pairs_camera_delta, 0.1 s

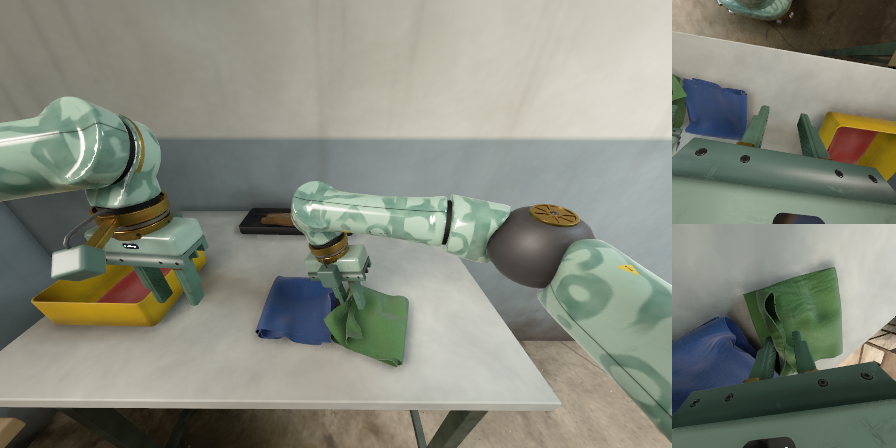R 33 155 451, 32 86 39, 87 -11 -47, 24. L -233 103 332, 0 85 52, -100 -5 7, 41. Base. Head 0 32. Camera 1243, 0 -85 -52

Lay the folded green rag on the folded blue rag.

R: position x=+0 y=+0 z=+1 rotation rx=-0.1 ry=-0.1 rz=+0.2 | L: position x=+0 y=+0 z=+0 | base forward=+0 left=+0 turn_left=+0.0 | head pan=-0.1 tilt=+0.0
